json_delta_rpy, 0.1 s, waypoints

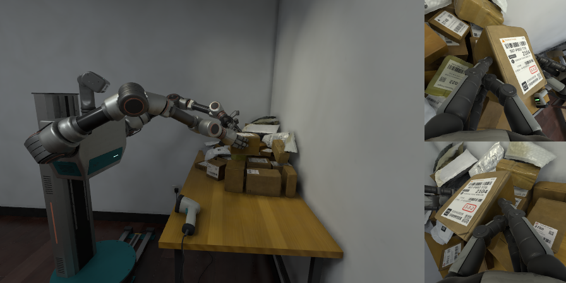R 790 164 240, 61 70 -39, 65 -71 -27, 0, tips 0 23 137, 23 14 156, 0 32 157, -23 15 157. L 771 291 252, 65 -46 -61, -22 -88 42, 0, tips 0 -25 136, 23 -14 156, 0 -33 156, -23 -13 156. Base. Camera 807 -928 474, -15 97 -21, 99 16 2

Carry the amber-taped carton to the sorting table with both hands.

{"right": {"position": {"x": -3.1, "y": 5.3, "z": 1.6}, "rotation": {"roll": -0.1, "pitch": -0.3, "yaw": 1.1}, "thumb": {"thumb_x": 0.0, "thumb_y": 9.0, "thumb_z": -8.0}, "index": {"index_x": 0.0, "index_y": -15.0, "index_z": -4.0}, "middle": {"middle_x": 0.0, "middle_y": -13.2, "middle_z": -0.7}, "ring": {"ring_x": 0.0, "ring_y": -15.0, "ring_z": -4.1}}, "left": {"position": {"x": -1.4, "y": -4.5, "z": 1.4}, "rotation": {"roll": -0.2, "pitch": 0.6, "yaw": -0.4}, "thumb": {"thumb_x": 0.0, "thumb_y": -8.0, "thumb_z": -7.0}, "index": {"index_x": 0.0, "index_y": 14.0, "index_z": -3.0}, "middle": {"middle_x": 0.0, "middle_y": 11.2, "middle_z": -1.0}, "ring": {"ring_x": 0.0, "ring_y": 13.0, "ring_z": -3.0}}, "base": {"forward": 0.0, "left": -0.6, "turn_left": 0.0}}
